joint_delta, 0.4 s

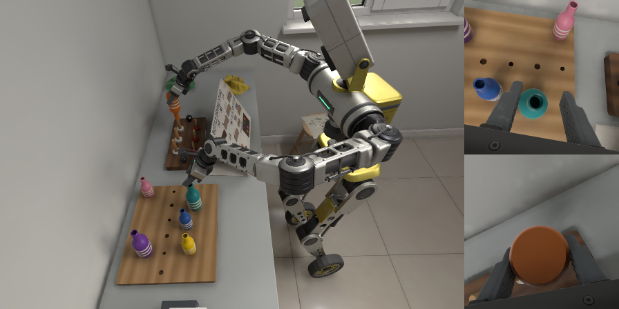R joints 105 52 -122 65 -101 49 50, 631 -480 229, 52 -28 -81, -47 -88 0, 56. L joints 96 16 -108 75 -108 49 50, 623 17 210, 55 -21 -81, -36 -93 0, 46. Torso joints 418. Base. Camera 578 689 1003, -13 -68 -73, -97 24 -5

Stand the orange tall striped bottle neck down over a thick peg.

R437487496481475446534490 L448491481480448461527500 B500500500
